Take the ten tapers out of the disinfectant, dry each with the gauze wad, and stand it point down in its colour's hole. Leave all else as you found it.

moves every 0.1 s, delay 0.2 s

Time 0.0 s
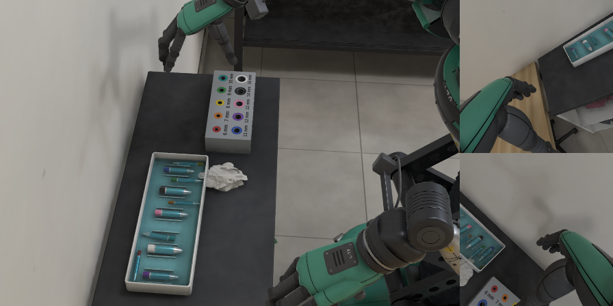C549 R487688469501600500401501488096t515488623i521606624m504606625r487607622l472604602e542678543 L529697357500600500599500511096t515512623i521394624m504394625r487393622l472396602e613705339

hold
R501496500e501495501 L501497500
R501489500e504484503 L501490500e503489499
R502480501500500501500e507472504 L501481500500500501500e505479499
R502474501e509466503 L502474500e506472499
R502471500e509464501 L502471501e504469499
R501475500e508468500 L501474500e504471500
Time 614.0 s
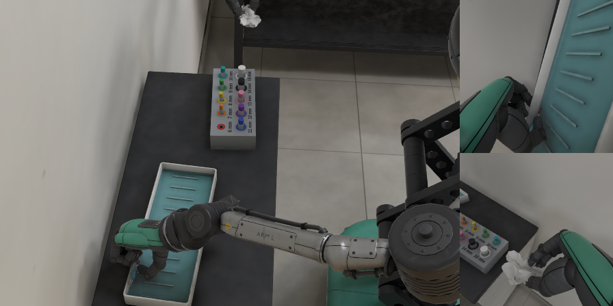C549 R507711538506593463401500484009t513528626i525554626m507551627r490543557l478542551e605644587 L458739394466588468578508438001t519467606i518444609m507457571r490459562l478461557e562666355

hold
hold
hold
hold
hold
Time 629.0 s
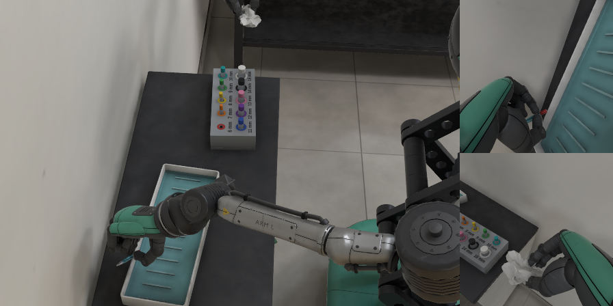C549 R507711538506593463401500484009t513528626i525554626m507551627r490543557l478542551e605644587 L459730394473592473582507443000t518464606i519447608m507456567r490459560l478460554e562663354

L518491529504532492500
L518492532503535493500t500497499i500503498
L518493533503536493500i501504498r500499499
L518493534502536493500t501496499m500499499r500499498l500499499
L519494534501536494500i501505497m500499498l501499498e481503522
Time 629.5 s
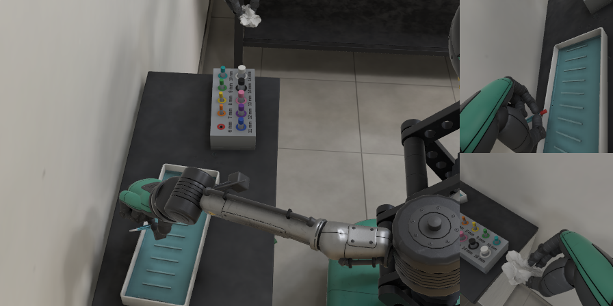C549 R507711538506593463401500484009t513528626i525554626m507551627r490543557l478542551e605644587 L467725408479597491544501410000t518463606i519447608m507456567r490459560l478460554e560661355

L520496534500536495500m500500497r500499498
L519497533499536497500t500495498m500500497r499499498l500499498
L519499534499536499500
L520500534500536499500
L520500534500536499500i501504498
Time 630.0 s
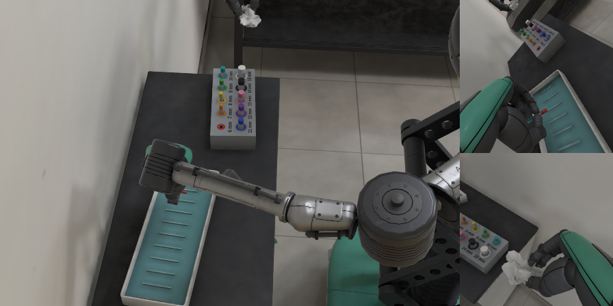C549 R507711538506593463401500484009t513528626i525554626m507551627r490543557l478542551e605644587 L477723425486599502481500402000t519463606i519448608m507456563r490457557l478458552e552663366

L519500534500536500500t500496498m500500501e483498535
L519500534500536500500r500500501l501501501e484496538
L519500533500535500500m500500502
L518500533500535501500t500497498r500501501
L518501531500535502500t500498499i500503499m500500502r500501501l500500501
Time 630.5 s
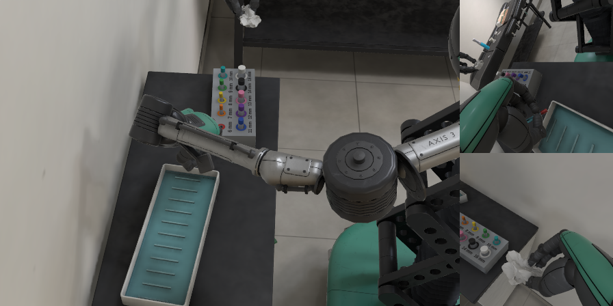C549 R507711538506593463401500484009t513528626i525554626m507551627r490543557l478542551e605644587 L487723443491599510426500433000t519463606i519448608m507456564r490457557l478459552e543664383

L517501530500536503500m500500502r500501502l500500502
L516501528500535504500
L515501526501534504500m500500502e498494531
L514502523502531504500
L511501518501524503500
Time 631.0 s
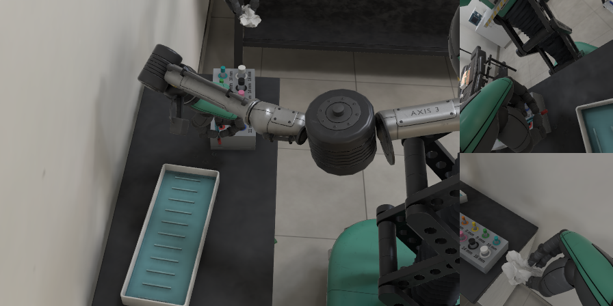C549 R507711538506593463401500484009t513528626i525554626m507551627r490543557l478542551e605644587 L496724459494599515401496490000t519464606i519448609m507456566r490458559l478459554e539664403

L507501512501516502500
L503500505
L501500501500502500500
hold
hold
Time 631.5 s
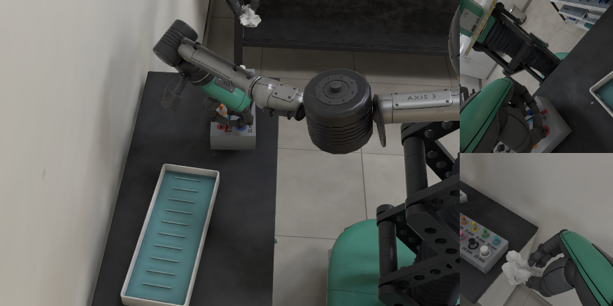C549 R507711538506593463401500484009t513528626i525554626m507551627r490543557l478542551e605644587 L500724466496598519403492521000t519464607i519448609m507456568r490458559l478459554e538662412

L500504501
L500509501500499500500
L500512501
L499512500
L499510500
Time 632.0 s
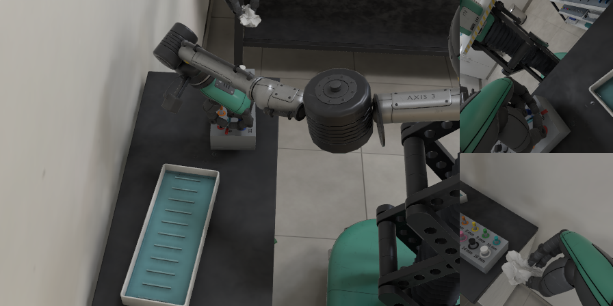C549 R507711538506593463401500484009t513528626i525554626m507551627r490543557l478542551e605644587 L500727466496598518402492521000t519464607i519448609m507456568r490458559l478459554e539663413

L500509500
L501506500
L500504500
L500502500
hold
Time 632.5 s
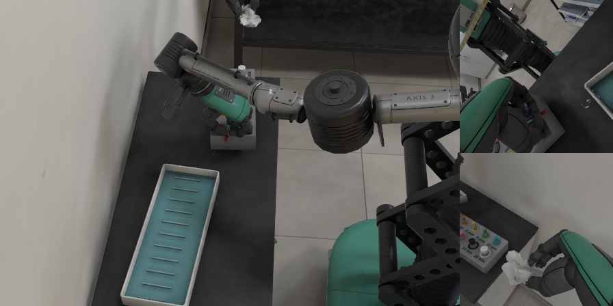C549 R507711538506593463401500484009t513528626i525554626m507551627r490543557l478542551e605644587 L499731466496598518402492520000t519464606i519448609m507456568r490458559l478459554e539665415

L500502500
Lt500496498i501503498
Lt500495498m500500499r500500499l501500499
Li501504498m500500498
L500500500t500495498m500500497r500499498l500500498
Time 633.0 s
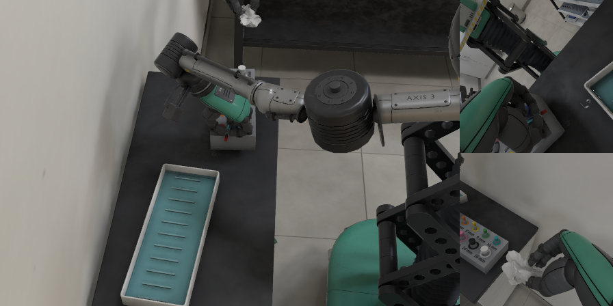C549 R507711538506593463401500484009t513528626i525554626m507551627r490543557l478542551e605644587 L499731466496598518402492520000t519464606i519448608m507456568r490458559l478459554e540665415

Lm500500497r500499498l500499498
Li500505497r500499498
Lm500499498
hold
hold
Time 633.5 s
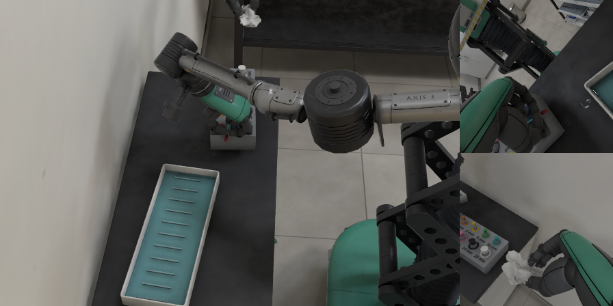C549 R507711538506593463401500484009t513528626i525554626m507551627r490543557l478542551e605644587 L499731466496598518402492520000t519463606i519448608m507456564r490457557l478458552e539665415

hold
hold
Li501504498r500500499
Lt500498499i500502499
Lt500501500i500499500r500500501
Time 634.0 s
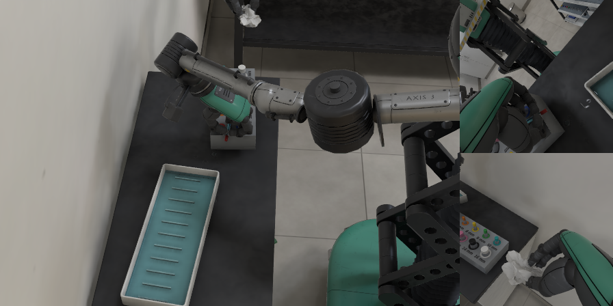C549 R507711538506593463401500484009t513528626i525554626m507551627r490543557l478542551e605644587 L499731466496598518402492520000t519463606i519448608m507455563r490457557l478458551e539665415

Lr500500501
Lt500502500i500498500
Lt500503500i499497500
L500499500t500504500i499496500
Lt499507500i498488500m500501505r500500502l500500502
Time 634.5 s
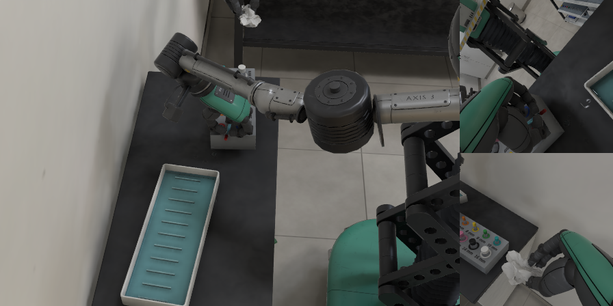C549 R507711538506593463401500484009t513528626i525554626m507551627r490543557l478542551e605644587 L499731466496598518402492520000t518465606i519446608m507455563r490457557l478458551e539665415

Lt500504500m500501506r500500504l501502505
Lt499501500i499494499m499500506r500502506l500501503
Li500500499m499500506r500501504l501503504
Lm500501505l501501504
Li500501500m500500502r500500502l501501503
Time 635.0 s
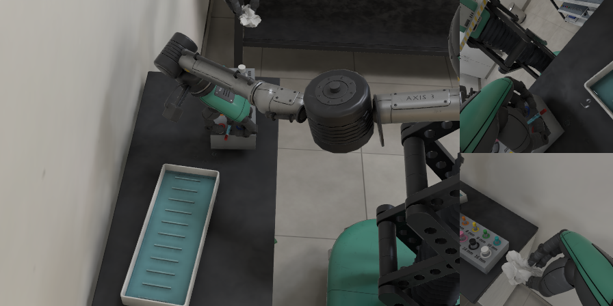C549 R507711538506593463401500484009t513528626i525554626m507551627r490543557l478542551e605644587 L499731466496598518402492520010t518470606i517435608m506455569r490459562l478460555e539665415

R500499495501500500500 L500496500m500500502r500500502
R499499487502500500500 L500490500l500500501
R497500475504501501500 L500483499499499500500r500501501
R495500462506501501500 L500478498499497500500r500501501
R494500452508501501500 L501478497499489499500
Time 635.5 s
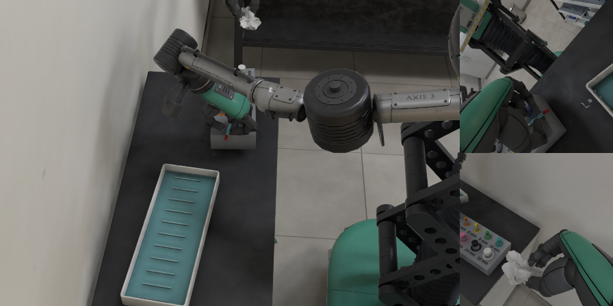C549 R507711535506593465401500484009t513528626i525554626m507551627r490543557l478542551e604643587 L499729466496598518402492520009t517470606i518436608m506456574r490459565l479461559e539665414

R494500447510501501500 L501483494497478499500
R494500445510502502500e460486479 L501489491495468498500
R494500444509502502500e458488473 L500492490495462498500e501500465
R494501445509502502500e456491468 L500493489495459497500e503500462
R494502445509502501500 L500493489496459496500e506501461
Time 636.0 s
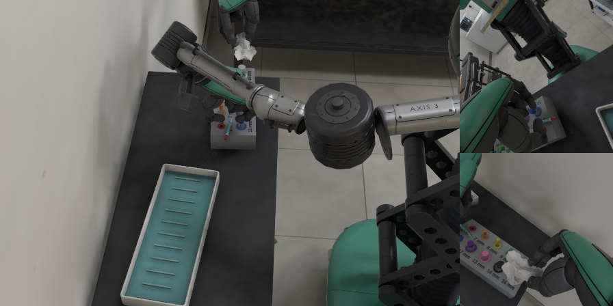C549 R504712510503598480401500487009t513528626i525554626m507551627r490543557l478542551e588638580 L499720463492599511401494486009t517470606i518436608m506456574r490460566l479461559e538663405

R494505447509502501500 L500493489497459495500e508502462
R494506450509502501500 L500493488497459495500
R495506459507501501500 L500493488497459494500
R497504471505501501500 L500493488498459494500
R499502485 L500493489499459494500
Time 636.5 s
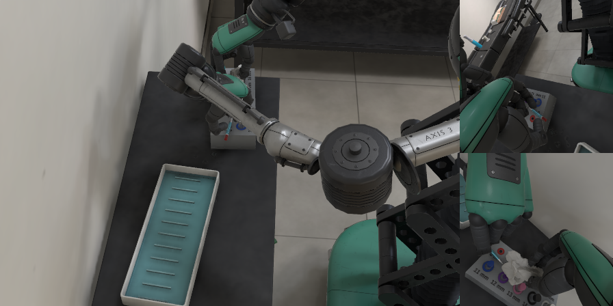C549 R500714484501600497401501490009t513528626i525554626m507551627r490543557l478542551e567635560 L500717457496600498436496423009t517470606i518436608m506456574r490460566l479461559e542663386

R500501495 L500493489500459495500e517494464
R500500500500500500500 L500494489501460494500e517491467
L500496488502460492500
L499499488503461489500
L499503488504461486500
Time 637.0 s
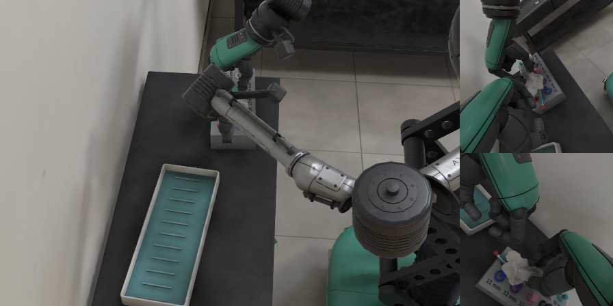C549 R500715478500600500400500490009t513528626i525554626m507551627r490543557l478542551e561635552 L500714451508600499503499400009t517470606i518436608m506456574r490460566l479461559e550661367

L499505488506462485500
L499506488509462486500
L499506488511463487500
L501507488512463489500e522496479
L502507488513463490500
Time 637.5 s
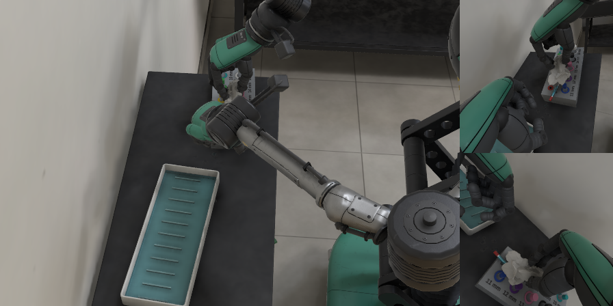C549 R500715478500600500400500490009t513528626i525554626m507551627r490543557l478542551e561635552 L500716446525594522566500425009t517470606i518436608m506456574r490460566l479461559e559661356

L502506488514463492500
L503507488515465494500
L503507489515466497500e527514486
L504507491514468498500e527523490
L503506492512473499500e523522494
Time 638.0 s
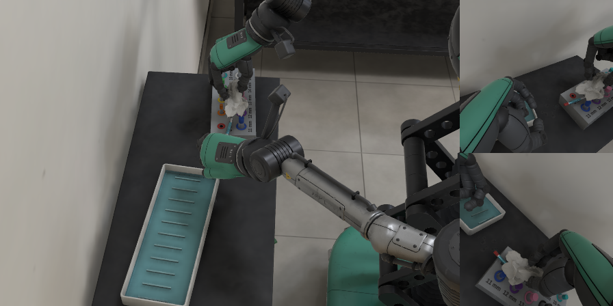C549 R500715478500600500400500490009t513528626i525554626m507551627r490543557l478542551e561635552 L500719441512581557598500479009t517470606i518436608m506456574r490460566l479461559e571660346

L501503493509479501500
L500502496505488501500
hold
hold
hold
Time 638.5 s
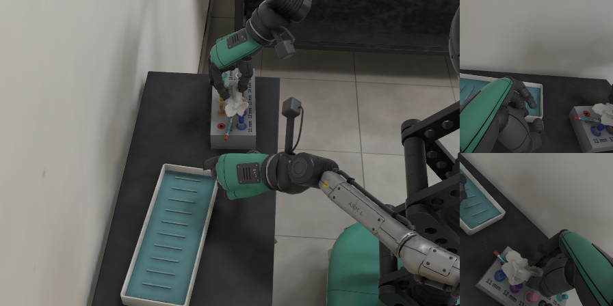C549 R500715478500600500400500490009t513528626i525554626m507551627r490543557l478542551e561635552 L501720439489571570599500516009t517470606i518436608m506456574r490460566l479461559e581668343

Lt500500501i500500501
Lt501504506i499495508
Lt500517515i497480516
Lt502532517i497467515
Lt500535510i499467506
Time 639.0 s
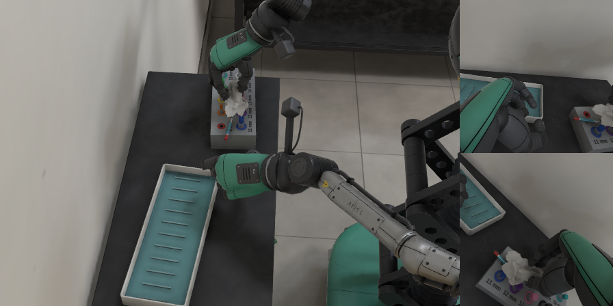C549 R500715478500600500400500490009t513528626i525554626m507551627r490543557l478542551e561635552 L501720439489571570599500516013t518472610i517432614m506456574r490460566l479461559e581668343

Lt498526502
Lt496512498i501492498
hold
hold
hold
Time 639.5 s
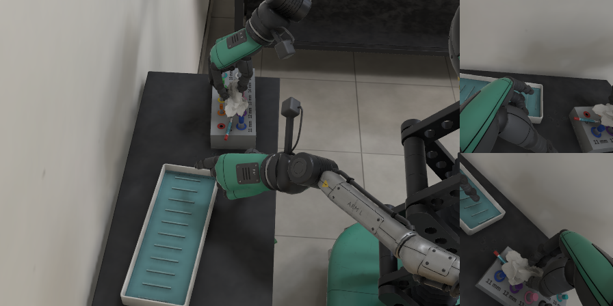C549 R500715478500600500400500490009t513528626i525554626m507551627r490543557l478542551e561635552 L501720439489571570599500516071t515512623i515395624m506456574r490460566l479461559e581668343

hold
hold
hold
hold
hold
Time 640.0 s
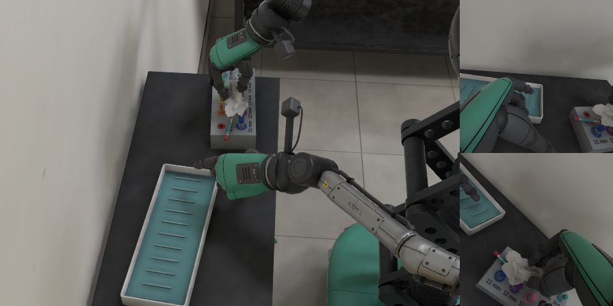C549 R500715478500600500400500490009t513528626i525554626m507551627r490543557l478542551e561635552 L501720439489571570599500516072t515512623i515394623m506456574r490460566l479461559e581668343

hold
hold
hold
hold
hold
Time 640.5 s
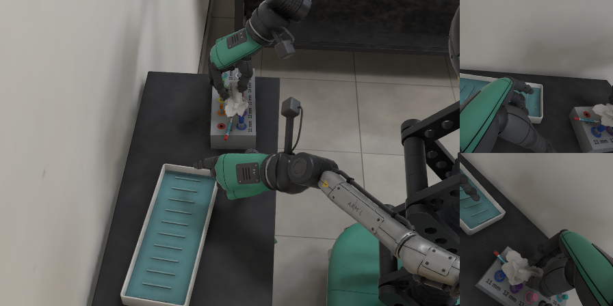C549 R500715478500600500400500490009t513528626i525554626m507551627r490543557l478542551e561635552 L501720439489571570599500516072t515512623i515394623m506456574r490460566l479461559e581668343

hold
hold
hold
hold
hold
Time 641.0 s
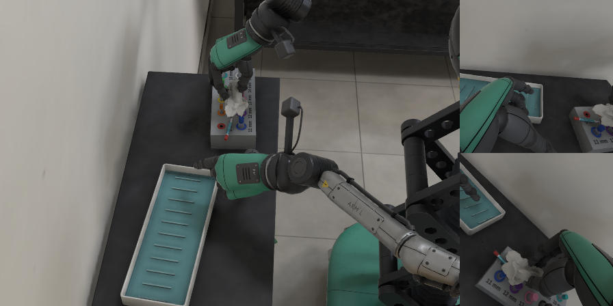C549 R500715478500600500400500490009t513528626i525554626m507551627r490543557l478542551e561635552 L501720439489571570599500516072t515512623i515394623m506456574r490460566l479461559e581668343

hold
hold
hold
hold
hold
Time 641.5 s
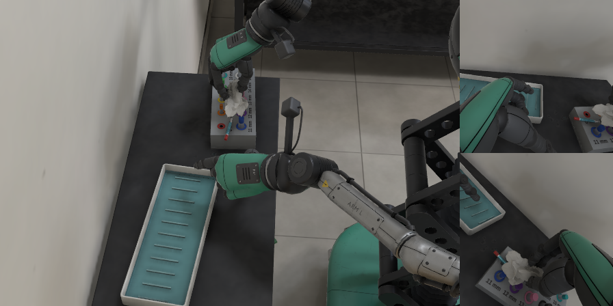C549 R500715478500600500400500490009t513528626i525554626m507551627r490543557l478542551e561635552 L501720439489571570599500516072t515512623i515394623m506456574r490460566l479461559e581668343

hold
R498503484
R496507470
R496512467t503517496m499491496
R498514476500501501500t503516496m499492496
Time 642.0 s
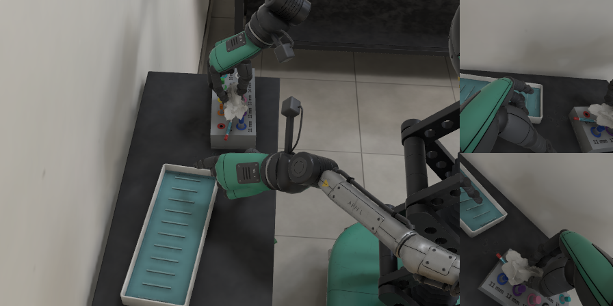C549 R499716474500600500400500490009t513528626i525554626m507551627r490543557l478542551e560635550 L501720439489571570599500516072t515512623i515394623m506456574r490460566l479461559e581668343

R500514486
R501512495 L501499501
R500509499
R500508500
R500507499
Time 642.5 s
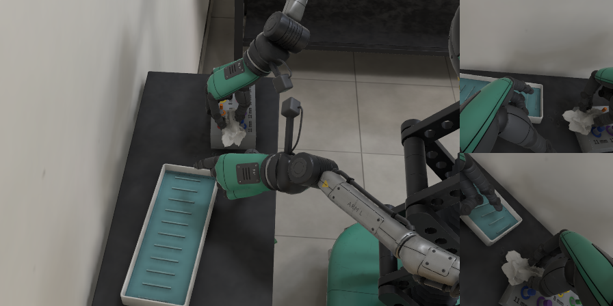C549 R499723465500600500400500491009t512528626i525554626m507551628r490543557l478542551e555640540 L501720439489571570599500516072t515512623i515394623m506456574r490460566l479461559e581668343

R499506500
R496504500
R493503501t504518496i498493498m498491496
R492502501t504520495i498492497m498490495r500500499
R492501500t504522494i497491497
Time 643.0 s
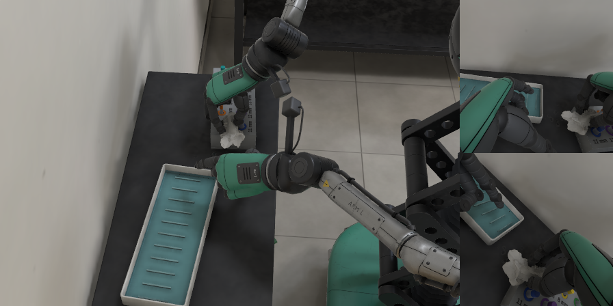C549 R498726465500600500400500491009t512528626i525553626m507551627r490543557l478542551e555642540 L501720439489571570599500516072t515512623i515394623m506456574r490460566l479461559e581668343

R492501500t504523493i497490496m499489494
R491501500t504525492i497490496m499488493
R492501501t504525492i497489496
R494501501
R497501500
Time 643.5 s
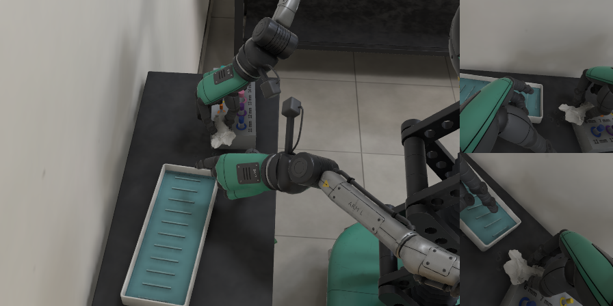C549 R493726465500600500400500491007t512529625i525553626m509550627r490543556l478542551e554643538 L501720439489571570599500516072t515512623i515394623m506456574r490460566l479461559e581668343

hold
R500501500
hold
hold
hold
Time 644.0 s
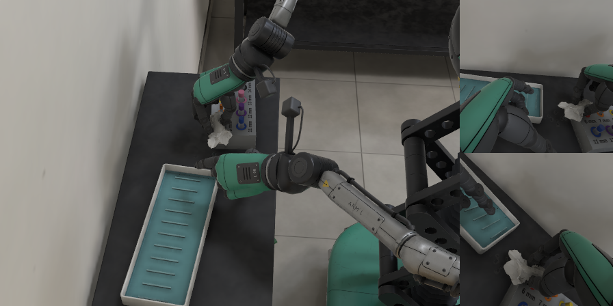C549 R492726465500600500400500491007t512530625i525553626m509551627r490543556l478542551e554643537 L501720439489571570599500516072t515512623i515394623m506456574r490460566l479461559e581668343

hold
hold
hold
hold
hold
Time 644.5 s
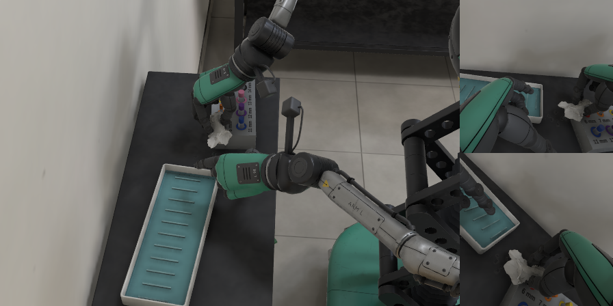C549 R492726465500600500400499491007t512530625i525553626m509551627r490543556l478542551e554643537 L501720439489571570599500516072t515512623i515394623m506456574r490460566l479461559e581668343

hold
hold
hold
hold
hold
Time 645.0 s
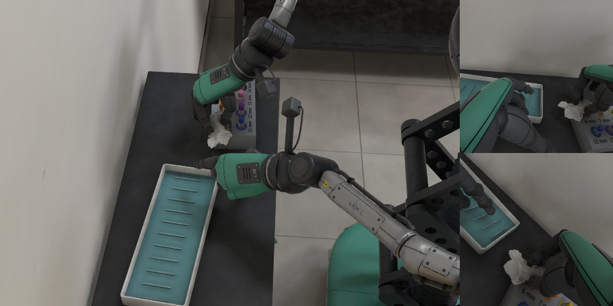C549 R492726465500600500400499491007t512530625i525553626m509551627r490543556l478542551e554643537 L501720439489571570599500516072t515512623i515394623m506456574r490460566l479461559e581668343

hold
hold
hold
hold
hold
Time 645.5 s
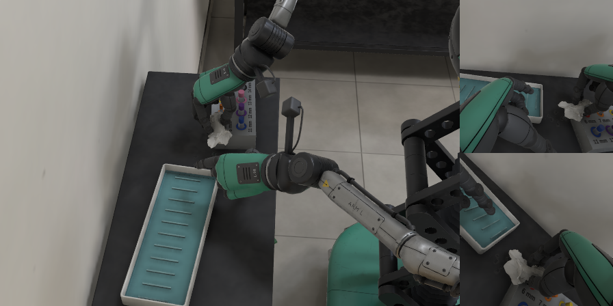C549 R492726465500600500400499491007t512530625i525553626m509551627r490543556l478542551e554643537 L501720439489571570599500516072t515512623i515394623m506456574r490460566l479461559e581668343

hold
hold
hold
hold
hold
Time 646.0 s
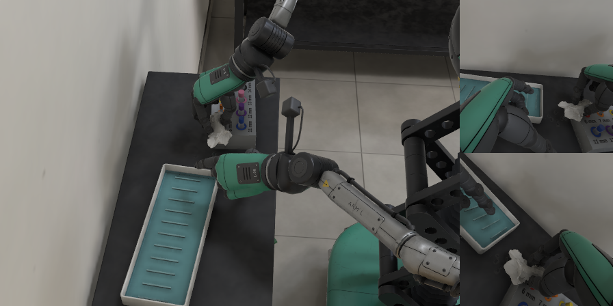C549 R492726465500600500400499491007t512530625i525553626m509551627r490543556l478542551e554643537 L501720439489571570599500516072t515512623i515394623m506456574r490460566l479461559e581668343

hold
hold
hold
R500499500
R500497501
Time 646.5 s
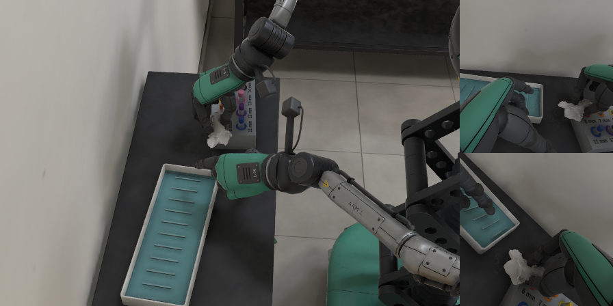C549 R492726465500600500400499491007t512530625i525553626m509551627r490543556l478542551e554643537 L501720439489571570599500516072t515512623i515394623m506456574r490460566l479461559e581668343

R500494501501499499500
R500492502t504519495i497492497m497490495
R500488504t504514497i498494498m497492496
R501486509
R502487516
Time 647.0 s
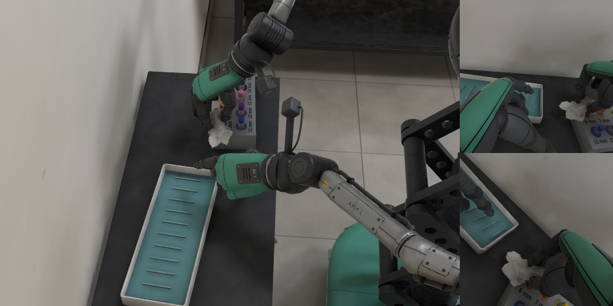C549 R492723466501600500400501490008t511529625i524553626m509551627r490543556l478542551e554642538 L501720439489571570599500516072t515512623i515394623m506456574r490460566l479461559e581668343

R503491521
R501494522
R501497518
R501498510
hold
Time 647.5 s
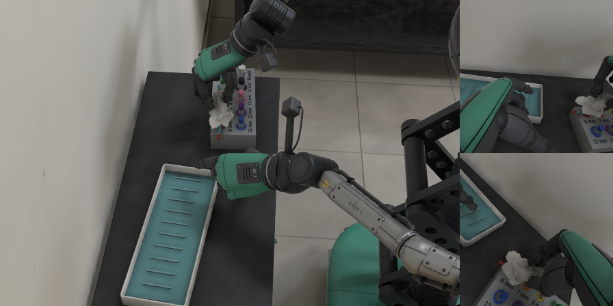C549 R493718475500600500400500490010t512528626i524554627m507551628r490543556l478542551e557638545 L501720439489571570599500516072t515512623i515394623m506456574r490460566l479461559e581668343

hold
R500500500
hold
R500500500 Lt500495502i500506502
R501501493 Lt500489502i500514502
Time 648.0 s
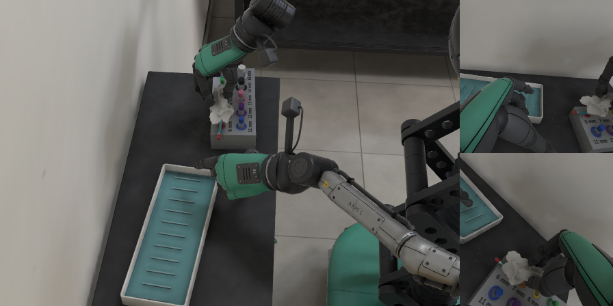C549 R493718476500600501400501490010t512528626i524554627m507551628r490543556l478542551e558638547 L501720439489571570599500516072t515512623i515394623m506456574r490460566l479461559e581668343

R502503485 Lt500486501i500517501
R503505479500501501500 Li500513500
R503507477 Li500511500
R503509482 Li500512500
R502510488 Lt500498498i500512500
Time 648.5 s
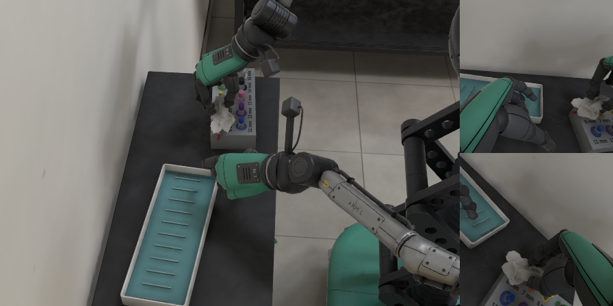C549 R494719470500600500400500491010t512528626i524554627m507551628r490543556l478542551e557639544 L501720439489571570599500516047t515497627i515413625m506456574r490460566l479461559e581668343

R501510495 Lt500492500i500512500
R501509499 Lt500488500i500512500
R500507500 Lt500489500i500505500
R500506500 Lt500490500i500505500
R499505500 Lt500490500
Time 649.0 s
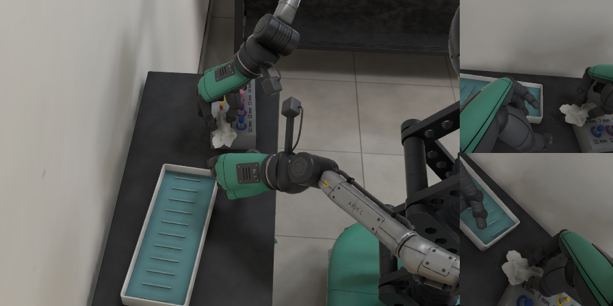C549 R494724466500600500400500491010t512528626i524554627m507551628r490543556l478542551e555642539 L501720439489571570599500516028t515487625i515432626m506456574r490460566l479461559e581668343

R497504501t503518495i498492497m498491495 Lt500489500
R495503501t504520495i498491497m498490495 Lt500497499i500504499
R493502501t504522494i498491496m499490495 Lt500499500i499500500
R493501500t504523493i497490496m500489494 Lt500499500
R495500500t504525493m499488494 Lt500495499i500503499
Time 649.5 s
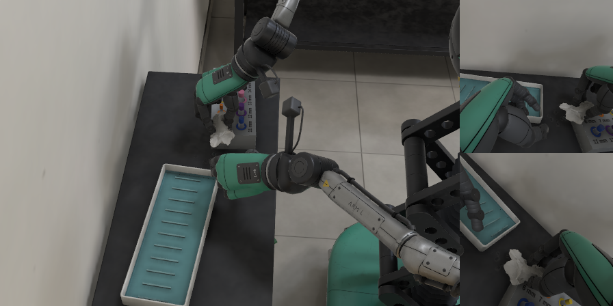C549 R493726466500600500400500491009t513528626i525553626m506550627r490543556l478542551e554643538 L501720439489571570599500516014t515475624i515436625m506456574r490460566l479461559e581668343

R497497500t504526492i497490496 Lt500499500i500499500
R499494500i497490496 Lt500498500i500499500
R499493500t505523493i497491496
R500493500t505517496i497493498m500490495
R500493502t504514497i498494498m500492496
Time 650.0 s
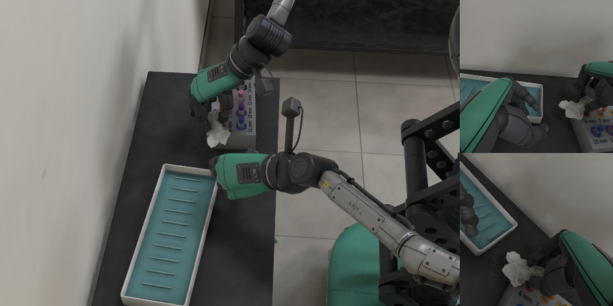C549 R491724466500600500400500491007t511530625i525552626m506551628r490543556l478542551e554643537 L501720439489571570599500516012t515473624i515435625m506456574r490460566l479461559e581668343

R501491504 L500499501
R502488511499500500500 L498500508500502500500
R503484519498500500500 L495501518500503500500
R506485531496499499500e515488533 L491503531500505500500
R509488542494498499500e522490543 L487504540500507500500
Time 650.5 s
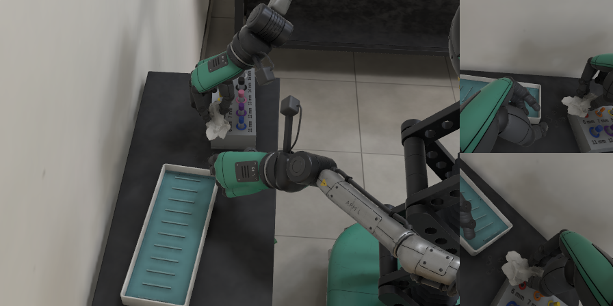C549 R491719469499600500400499491009t512528626i524553626m507551628r490543556l478542551e555641540 L500720441490571570599500514011t515472624i515435625m506456574r490460566l479461559e580669343

R511491550492498499500t504517495m499491495e529495549 L488506540500507499500
R512491552492499499500t504519495i498492497m498490495e535497550 L490506534500506500500
R512491552492499499500t504518495i498493497m498491495e538499546 L493507524500504500500
R513493551492498499500t504517496e539500540 L496505516500503500500
R512494551492498499500t503516497i498494498e540502536 L498502508
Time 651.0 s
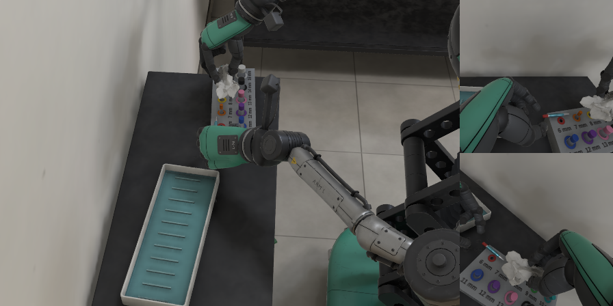C549 R496714491501599488401499489009t512528626i525553626m507551628r490543556l478542551e567637562 L495723459498571570600500503011t515472624i515435625m506456574r490460566l479461559e569677354

R512496552492499499500
R513501553492499498500t503517496i498493498 L500502500500500500500
R511498553492498498500t504519495i498491497m499491495
R512501552493498498500t503516496i498493497m500492496
R512501550493499499500
